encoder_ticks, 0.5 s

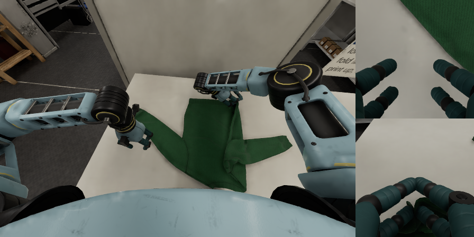R joints 92 14 -127 67 -109 109 59, 535 -304 65, -4 -89 -46, -99 8 -7, 0, tips 19 -4 131, 19 5 132, -19 8 129, -19 -8 129. L joints 76 56 -80 144 -96 95 -10, 291 149 96, 0 0 -100, -10 -99 0, 39, tips 18 28 131, 19 -28 131, -19 -28 131, -19 28 131. Torso joints 641. Base. Head 0 57. Camera 123 1 527, 54 0 -84, 0 -100 0
3098,2208,600,2807,804,3285,2718,0,19,-4,131,19,5,132,-19,8,129,-19,-8,129,2912,2691,1142,3683,960,3133,1938,39,18,28,131,19,-28,131,-19,-28,131,-19,28,131,641,0,0,2048,2048,2700

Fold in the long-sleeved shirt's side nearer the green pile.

3064,2160,598,2748,802,3289,2717,0,19,20,115,19,-32,104,-19,-23,108,-19,23,108,2912,2691,1142,3683,960,3133,1938,40,18,28,131,19,-27,131,-19,-28,131,-19,28,131,641,0,0,2048,2048,2700
